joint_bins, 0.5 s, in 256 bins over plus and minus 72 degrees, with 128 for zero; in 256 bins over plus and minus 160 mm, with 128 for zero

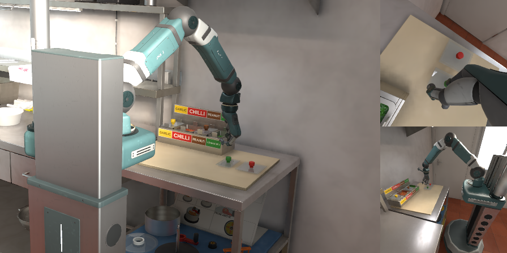R joints 13 44 91 44 90, 607 -95 895, 15 58 -80, -18 -78 -60, 0, tips 47 52 115, 21 42 64, 5 43 114. Torso joints 656. Base. Camera -958 -843 1395, 84 48 -25, 51 -86 5

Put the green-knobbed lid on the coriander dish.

135 131 132 121 120 0 128 129 127 128 128 128 128 128 128 128 128 128 128
